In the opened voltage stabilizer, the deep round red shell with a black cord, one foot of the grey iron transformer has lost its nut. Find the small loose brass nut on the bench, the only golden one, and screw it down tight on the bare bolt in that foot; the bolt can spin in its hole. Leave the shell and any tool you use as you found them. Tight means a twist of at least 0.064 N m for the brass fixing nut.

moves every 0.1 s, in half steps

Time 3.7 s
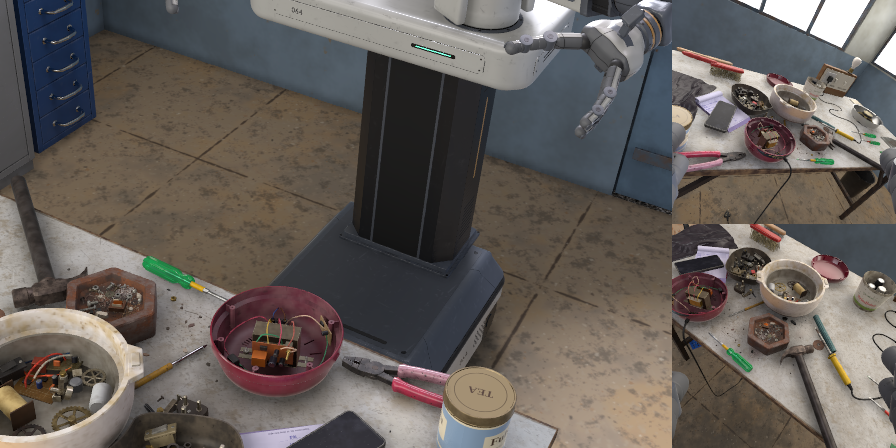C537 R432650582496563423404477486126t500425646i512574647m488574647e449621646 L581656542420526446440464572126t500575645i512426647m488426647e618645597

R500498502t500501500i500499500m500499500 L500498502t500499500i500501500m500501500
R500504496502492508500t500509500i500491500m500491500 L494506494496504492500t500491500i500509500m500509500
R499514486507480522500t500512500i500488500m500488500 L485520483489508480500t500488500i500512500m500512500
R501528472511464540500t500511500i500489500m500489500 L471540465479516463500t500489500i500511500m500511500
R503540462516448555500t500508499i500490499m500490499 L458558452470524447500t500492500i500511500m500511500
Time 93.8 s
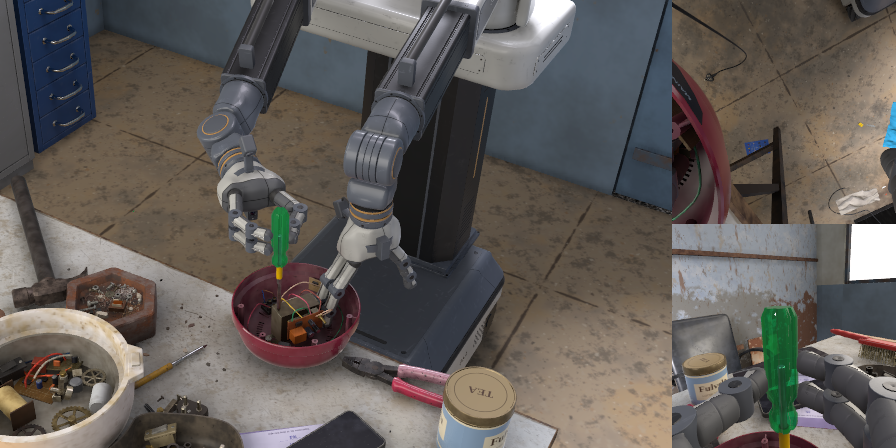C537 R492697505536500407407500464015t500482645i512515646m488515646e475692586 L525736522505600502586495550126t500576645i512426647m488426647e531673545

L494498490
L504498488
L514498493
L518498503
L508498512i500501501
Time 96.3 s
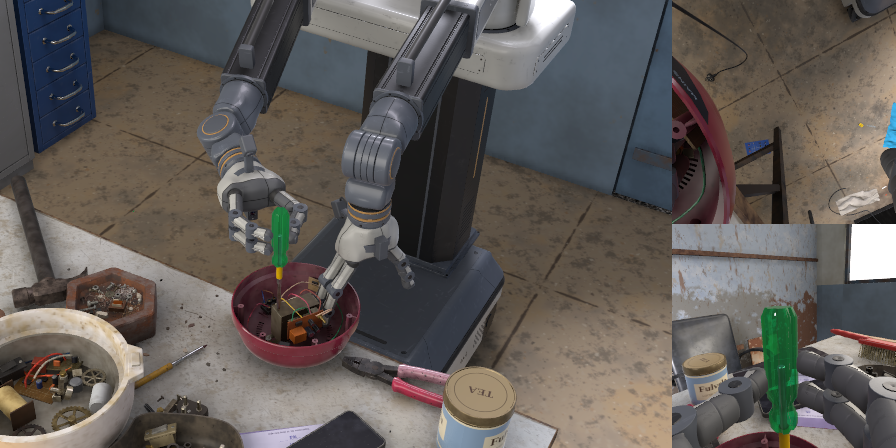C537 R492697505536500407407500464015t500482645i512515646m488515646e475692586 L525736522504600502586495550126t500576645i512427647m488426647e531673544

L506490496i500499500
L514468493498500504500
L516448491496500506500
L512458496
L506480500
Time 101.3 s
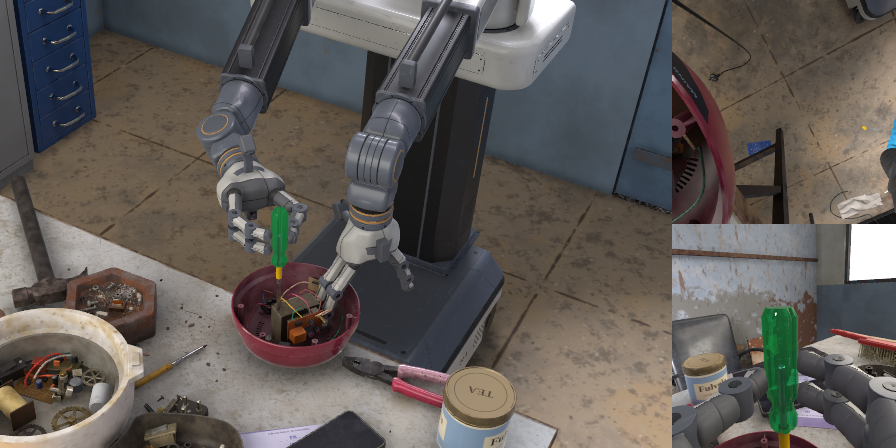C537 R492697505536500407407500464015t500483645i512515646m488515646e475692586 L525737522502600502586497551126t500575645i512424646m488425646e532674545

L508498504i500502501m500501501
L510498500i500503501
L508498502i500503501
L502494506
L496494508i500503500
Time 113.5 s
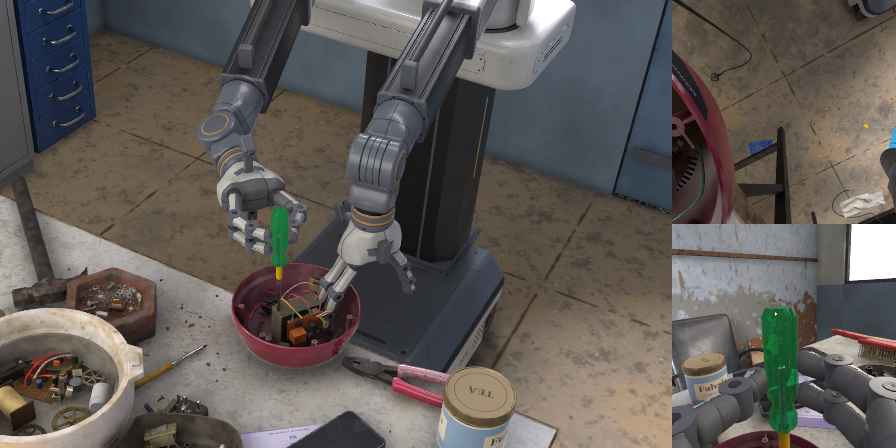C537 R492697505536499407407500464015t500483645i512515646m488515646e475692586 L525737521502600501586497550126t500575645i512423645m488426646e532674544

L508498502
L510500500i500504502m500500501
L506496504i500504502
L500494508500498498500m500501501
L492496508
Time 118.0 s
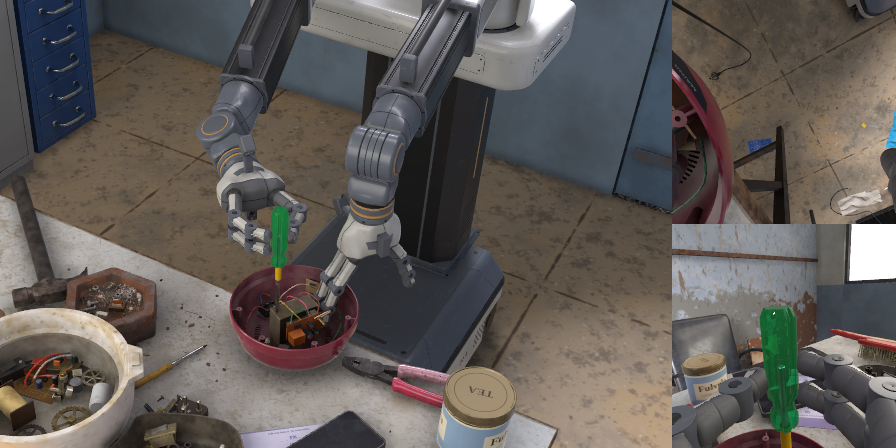C537 R492697505536499407407500464015t500483645i512515646m488515646e475692586 L525733521503600502586497551126t500575645i512427647m488425647e532671544

L512464498498500502500i500499499m500501500
L508474498
hold
hold
hold
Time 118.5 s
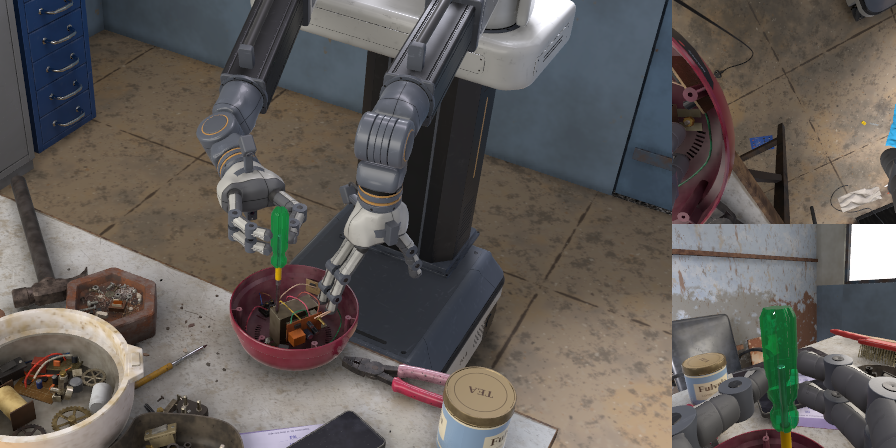C537 R492697505536499407407500464015t500483645i512515646m488515646e475692586 L527728521502600501586498551126t500575645i512426646m488426647e534667544

L494512502502498500500
L488526504
L486534505502496498500
L488530504500496498500
L492522498
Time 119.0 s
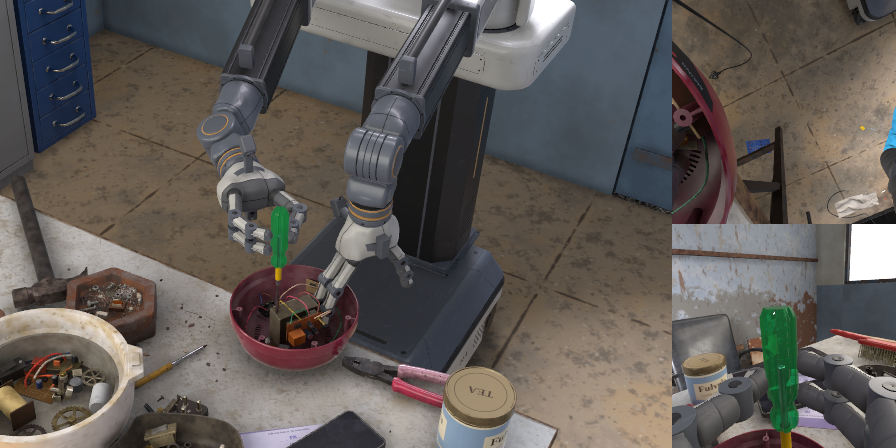C537 R492697505536499407407500464015t500483645i512515646m488515646e475692586 L524735521503600502585497553126t500575645i512426646m488426647e531672544

L498512496
L504504500
L506502504
L506500506
L508498504i500502501
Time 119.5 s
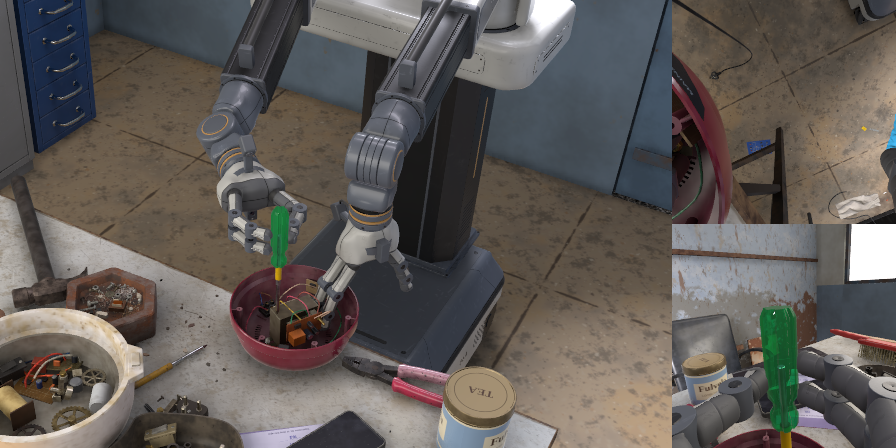C537 R492697505536499407407500464015t500483645i512515646m488515646e475692586 L525736521502600502585497553126t500575645i512424646m488426647e532674544

L510498502i500503502
L510498500
L504496504i500503502
L498494508
L492498510
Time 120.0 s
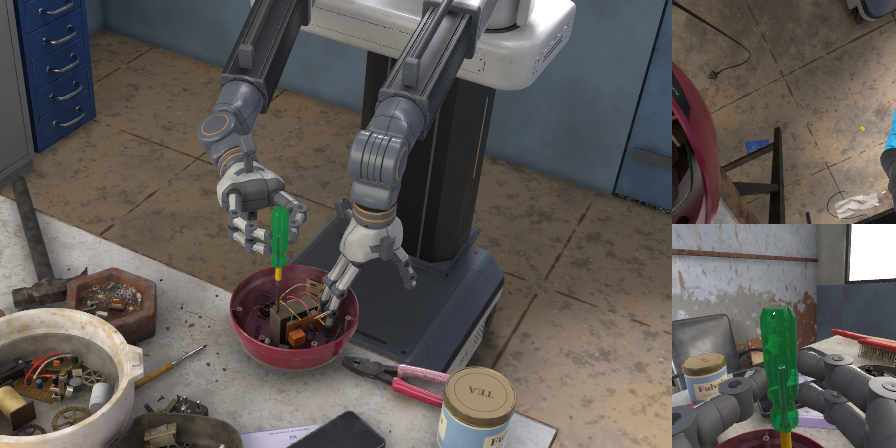C537 R492697505536499407407500464015t500483645i512515646m488515646e475692586 L526736522503600502585497553126t500576645i512427648m488426647e533673545

L488502508i500500499
L490502500i500499499
L492500494
L490498494
L490496496i500498499m500498499
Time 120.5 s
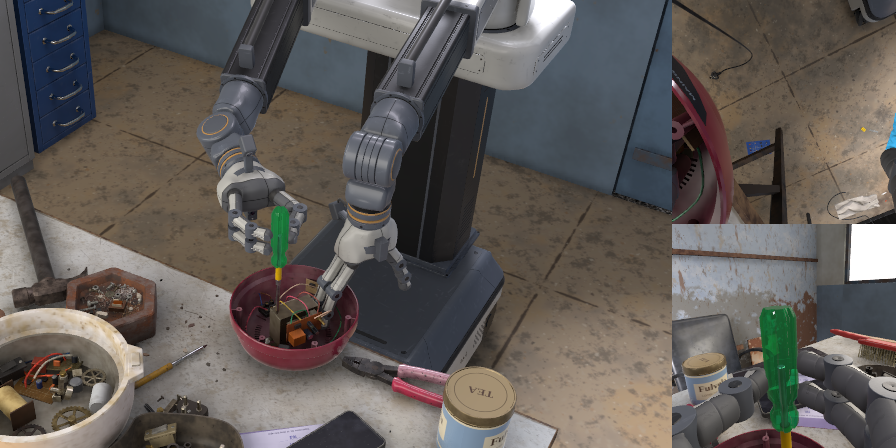C537 R492697505536499407407500464015t500483645i512515646m488515646e475692586 L524736522502600502584497553126t500576645i512427647m488427647e531674545

L498496494
L506498492
L510500496
L508502504
L508500506i500502501
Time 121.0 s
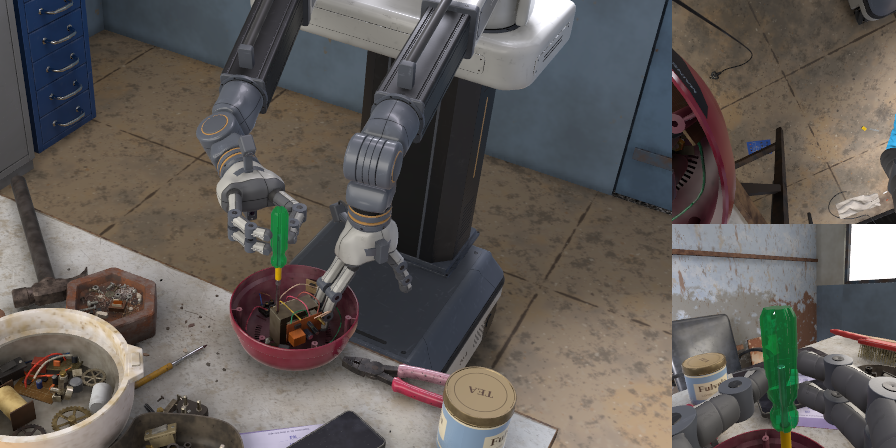C537 R492697505536499407407500464015t500483645i512515646m488515646e475692586 L524737521502600502585497553126t500575645i512423645m488425646e531674544

L508498506m500501501
L510498502i500504502
L510498500i500505502
L506496502i500504502
L498494508
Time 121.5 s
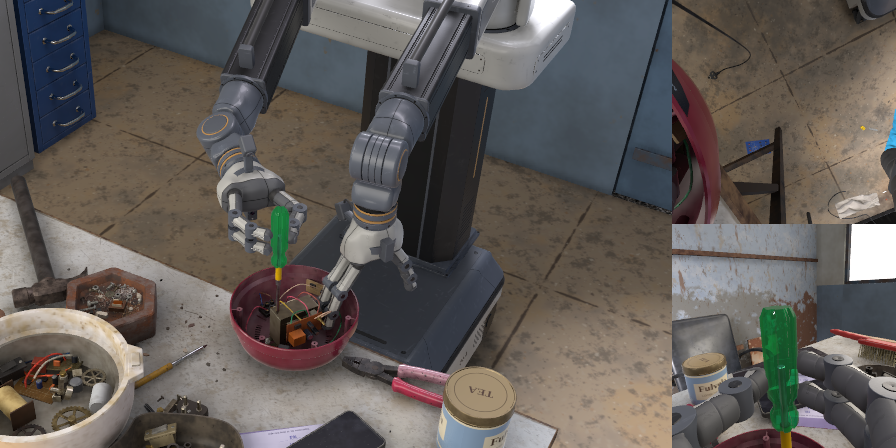C537 R492697505536499407407500464015t500483645i512515646m488515646e475692586 L526736522502600502585497553126t500576645i512427647m488426647e533674544

L492498510
L486502509i500499500
L490502500i500499499
L492500494i500499499
L492498494i500498499m500499499
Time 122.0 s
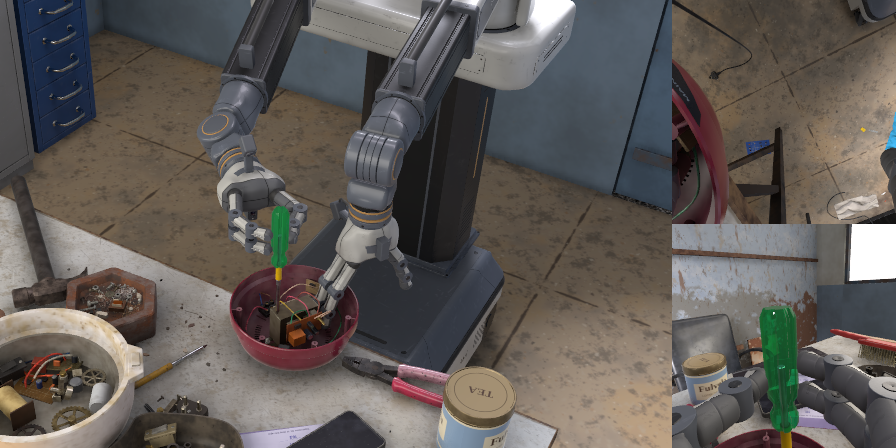C537 R492697505536499407407500464015t500483645i512515646m488515646e475692586 L524736522502600502584497554126t500576645i512428647m488427647e532674545

L492496496i500497499
L498498496i500497499m500498499
L504500492
L508500496i500499500
L508500502i500501500
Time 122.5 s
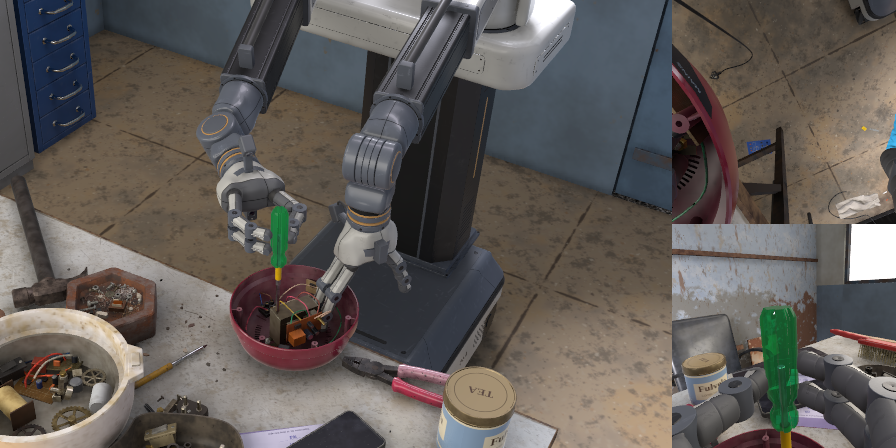C537 R492697505536499407407500464015t500483645i512515646m488515646e475692586 L524736521503600502585497553126t500575645i512423646m488426646e531674543

L508500506
L508498506i500504501
L510498502m500501500
L510498500i500504501
L504496504i500502501
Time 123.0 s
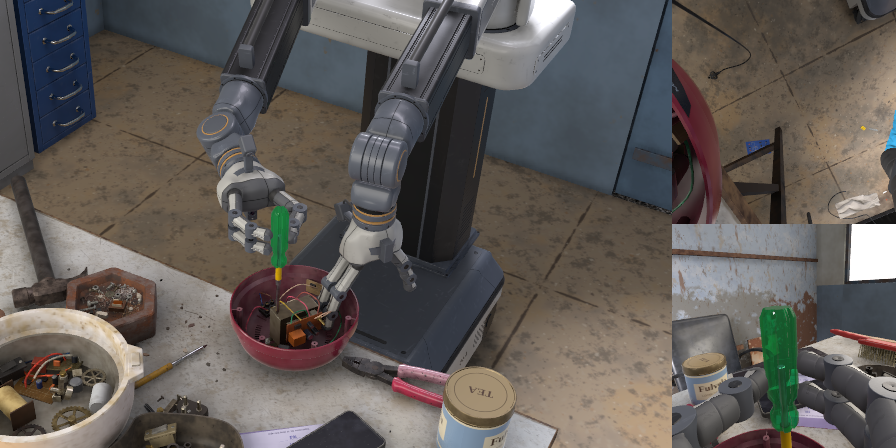C537 R492697505536499407407500464015t500483645i512515646m488515646e475692586 L526736522502600502585497553126t500576645i512427646m488426646e533674544

L498494508i500501501
L490498510
L488502508i500499500
L490502500
L492500494
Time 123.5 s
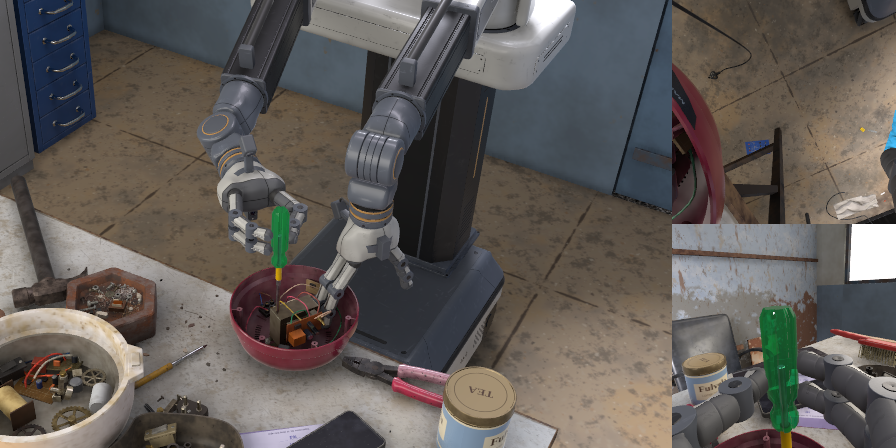C537 R492697505536499407407500464015t500483645i512515646m488515646e475692586 L525736522502600502584497554126t500576645i512427647m488427647e532674545

L490498494m500499500
L492496496i500498499
L498498496
L506500492m500499500
L508500496
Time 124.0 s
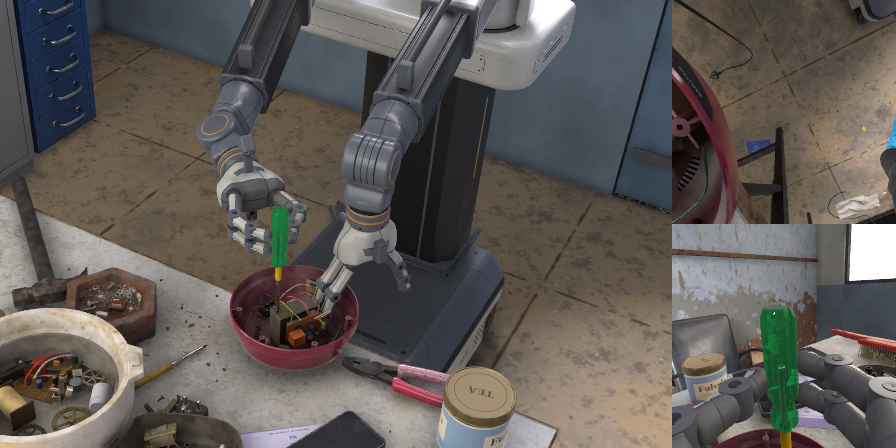C537 R492697505536499407407500464015t500483645i512515646m488515646e475692586 L524736521503600502585497553126t500575645i512425646m488425646e531674544

L506500502
L508500506i500502501m500501500
L508498506
Ri500485495 L510498502i500504502
L510498500
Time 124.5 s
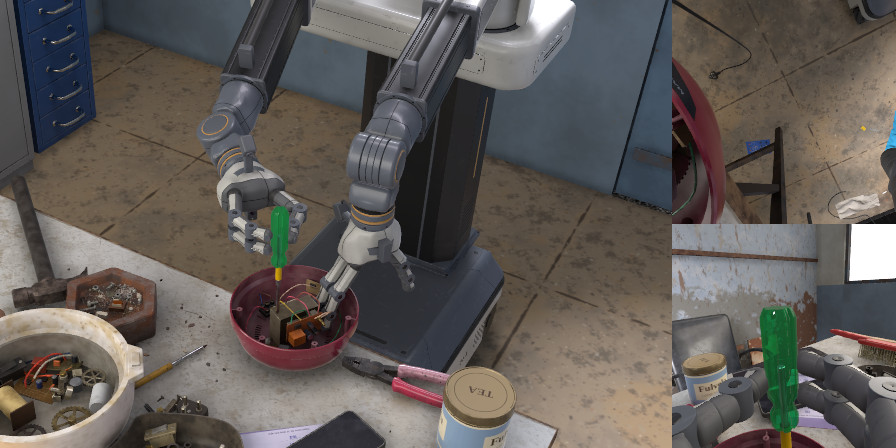C537 R492697505536499407407500464015t500483645i512515646m488515646e475692586 L525737522502600502585497553126t500576645i512426646m488426646e532674544

L506496504
L498494510i500502501
L490498510
L488502508i500501500
L490502500
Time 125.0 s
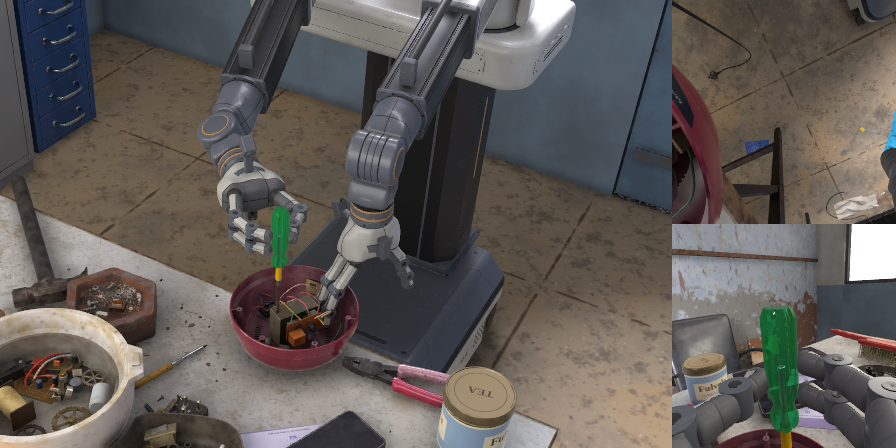C537 R492697505536499407407500464015t500483645i512515646m488515646e475692586 L525736523502600502584497554126t500576645i512428647m488427646e532674546

L492500494i500499500
L490498494m500499500
L492498496i500497499
L498498496
L504500492i500498499
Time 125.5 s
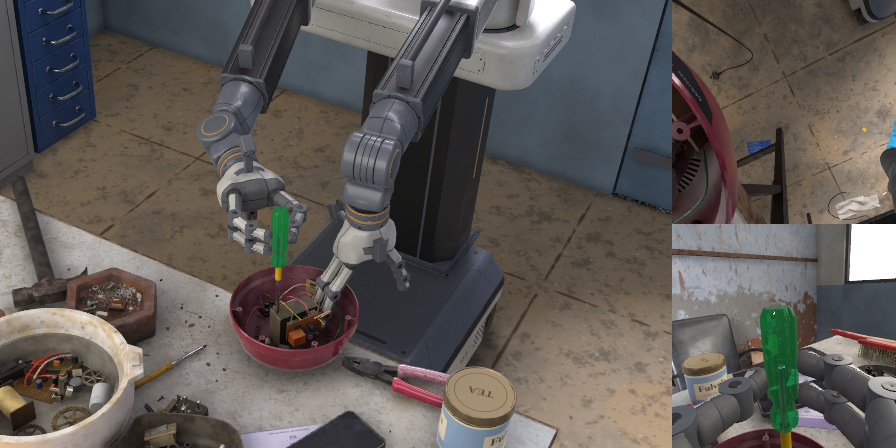C537 R492697505536499407407500464015t500483645i512515646m488515646e475692586 L524736521502600502585497553126t500575645i512426647m488426646e531674544

L508500496
L506502502
L508500506
L508498506
L510498502i500504501
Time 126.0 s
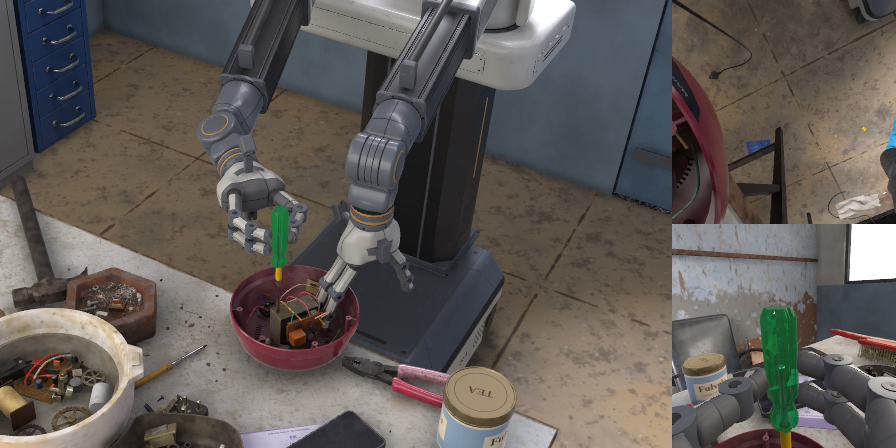C537 R492697505536499407407500464015t500483645i512515646m488515646e475692586 L525737522502600502585497553126t500575645i512423645m488425646e532674544

L510498500m500501500
L504496504i500504501
L498494510i500503501
L490498512i500502501
L488502510i500500501
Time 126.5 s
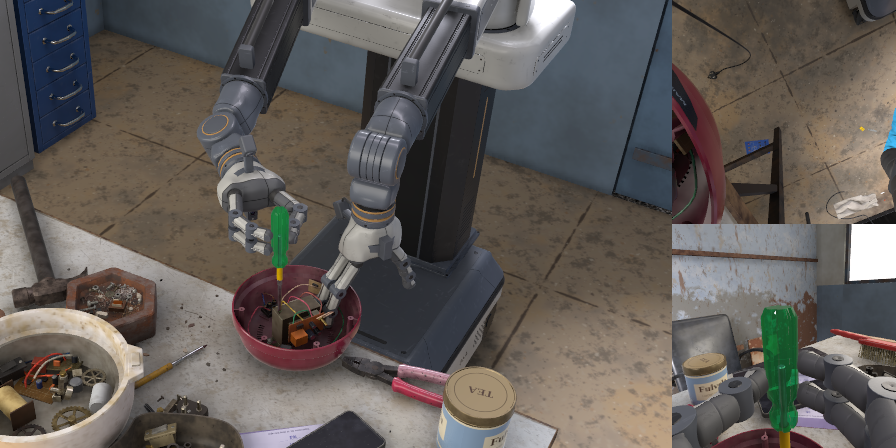C537 R492697505536499407407500464015t500483645i512515646m488515646e475692586 L525736523503600501584497554126t500576645i512427647m488427646e532673545

L490504506i500499500
Lm500499500
hold
L496502504502502498500
Li500499500m500498500
hold
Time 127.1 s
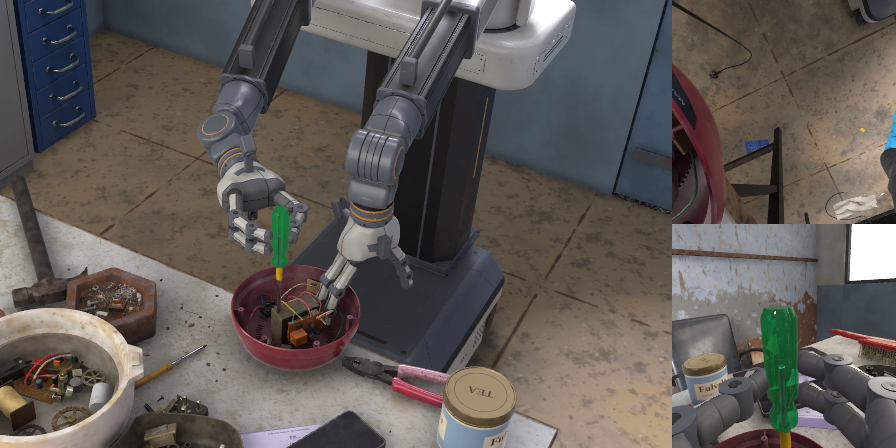C537 R492697505536499407407500464015t500483645i512515646m488515646e475692586 L525736523502600501584497554126t500575645i512426647m488427647e532674546

hold
L494502496m500498499
L492500492
L492498492
L496492496
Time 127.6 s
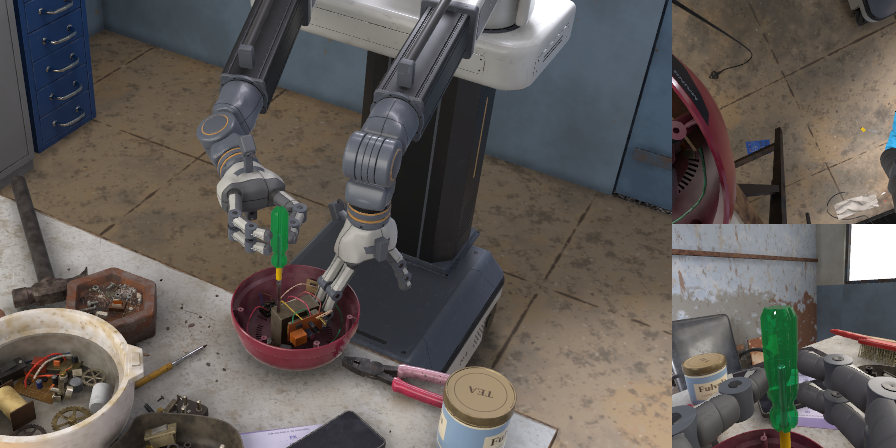C537 R492697505536499407407500464016t500483645i512515646m488515646e475692586 L524736522503600502584497554126t500575645i512426647m488425647e531674545

L502480496
L506468496500500502500
L510462496498500502500m500501500
L512464498498500502500
L508474498
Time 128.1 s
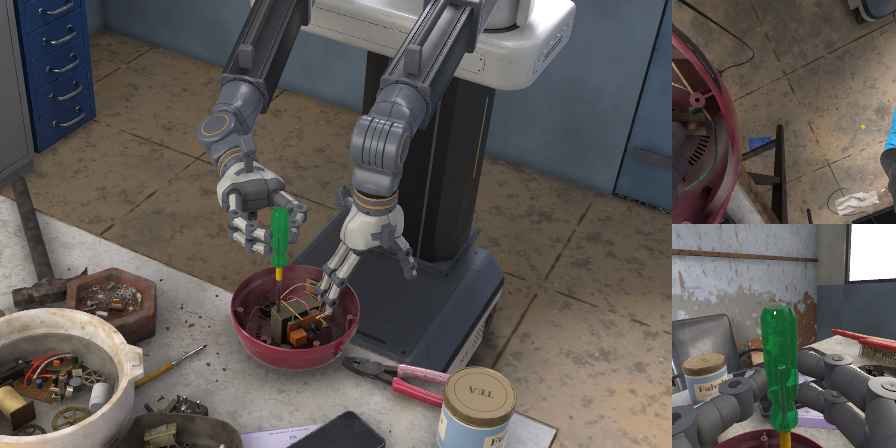C537 R492697505536499407407500464015t500483645i512515646m488515646e475692586 L526729521502600501584498554126t500575645i512426647m488426646e533668544

hold
hold
hold
L496512504
L492526506500498498500
L490536506502498498500
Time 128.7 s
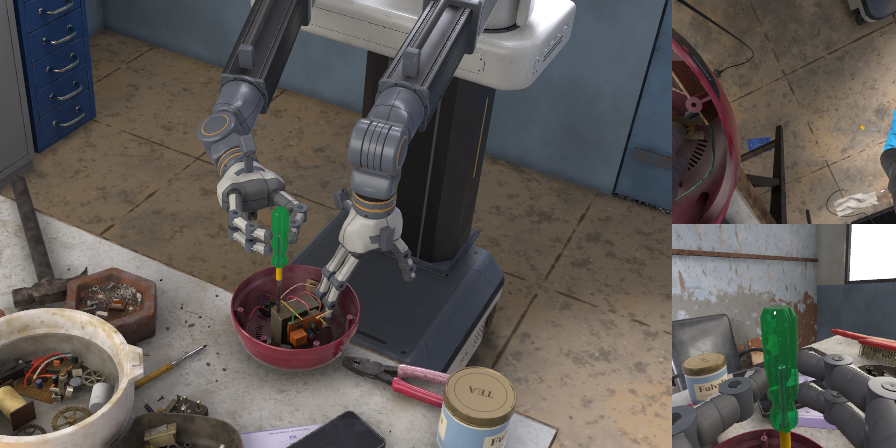C537 R492697505536499407407500464015t500483645i512515646m488515646e475692586 L525732521502600501584497554126t500575645i512426647m488426646e532669544

L492532504502498498500
L496522500
L500512498
L504504500
L506504504
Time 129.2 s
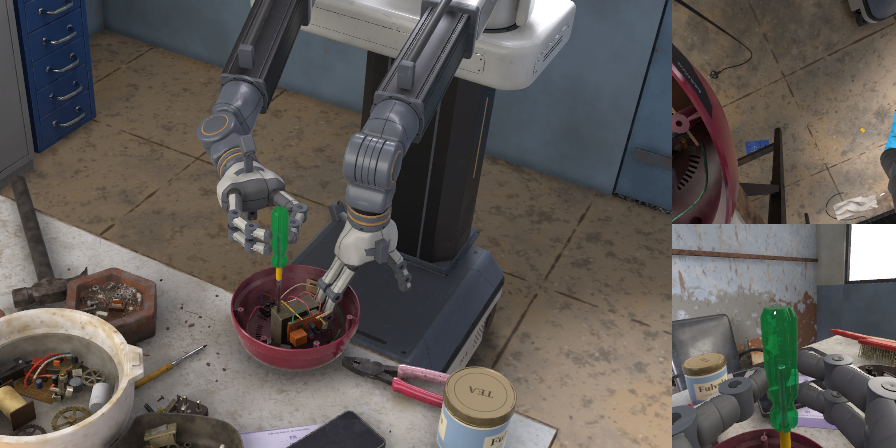C537 R492697505536499407407500464015t500483645i512515646m488515646e475692586 L524737521503600502584497554126t500575645i512424646m488426646e531674544

L506500506i500503501
L508498506
L510498502
L510500500i500504501
L504498504i500504501
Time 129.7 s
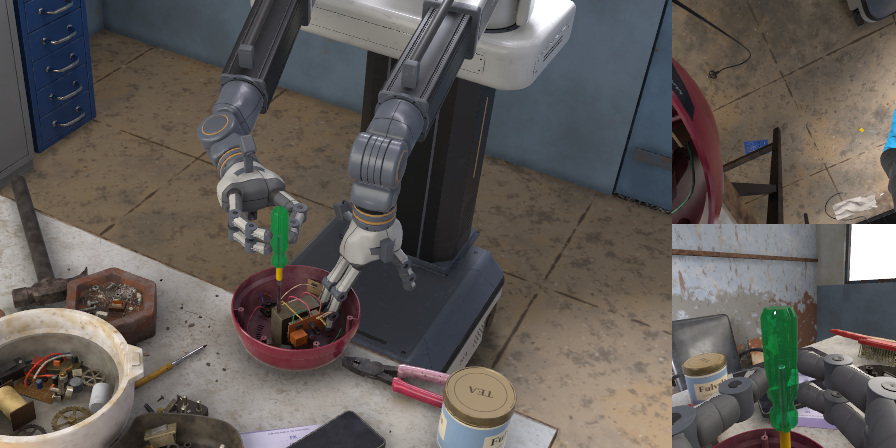C537 R492697505536499407407500464015t500483645i512515646m488515646e475692586 L526737522502600502584497554126t500576645i512426646m488426646e533674544

L498494510i500503501
L490496512
L488502508
L490504500
L492502494i500499500
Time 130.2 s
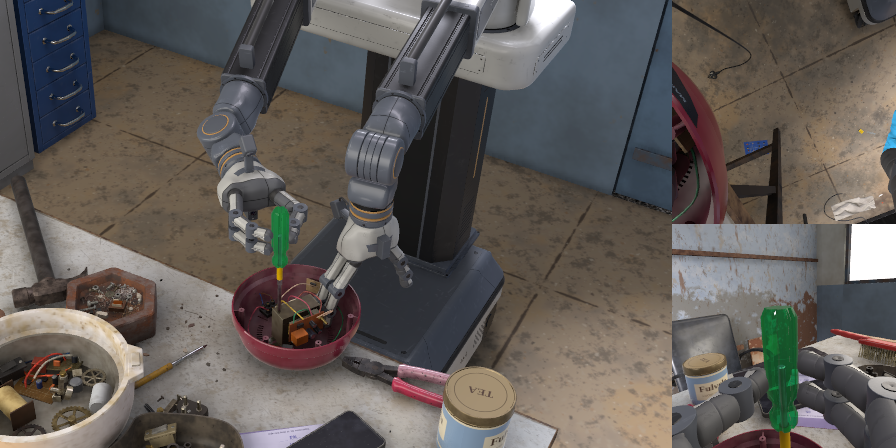C537 R492697505536499407407500464016t500483645i512515646m488515646e475692586 L525736523502600502583497555126t500576645i512429647m488427647e532674546

L492500492
L492498494
L496498494i500498499
L504500492i500498499m500499500
Ri500484494 L508502496
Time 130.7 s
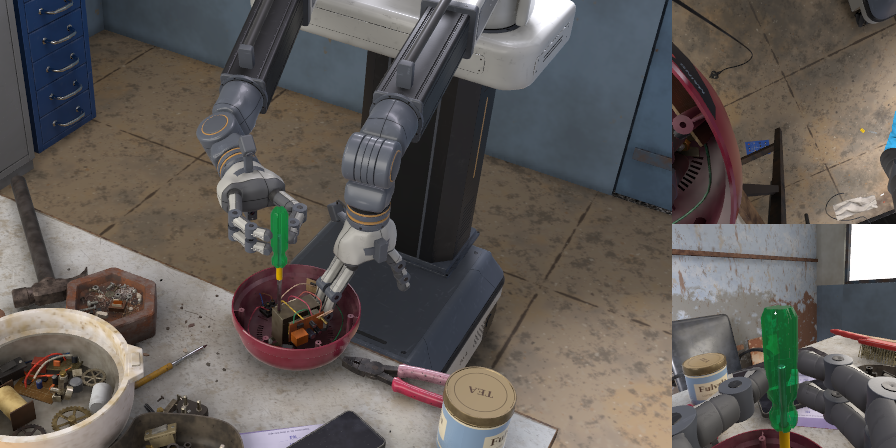C537 R492697505536499407407500464016t500483645i512515646m488515646e475692586 L524737521503600502584497554126t500575645i512426646m488426646e531674544

L508502502i500498500
L508500506
L508498506i500502501
L508498502
L510500500i500504502m500502501
